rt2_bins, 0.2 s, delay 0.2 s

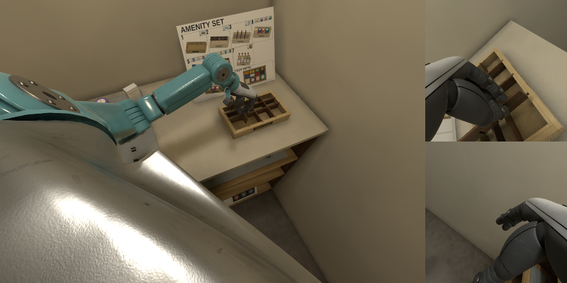R 139 -320 732, 0 0 -100, 88 -48 0, 96, tips 15 -12 123, 21 106 124, 4 106 125. L 508 254 945, -4 -2 -100, -89 46 3, 0, tips 15 -40 124, 24 -54 125, 6 -54 125. Base. Head 40 58. Camera 86 44 1470, 40 34 -85, 65 -76 0

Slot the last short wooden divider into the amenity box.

0 128 128 128 128 128 128 0 128 128 128 128 128 128 128 128 128 129 128 127 128 128 128 255 128 128 128 128 128 128 128 128 128 128 128 128 128 128
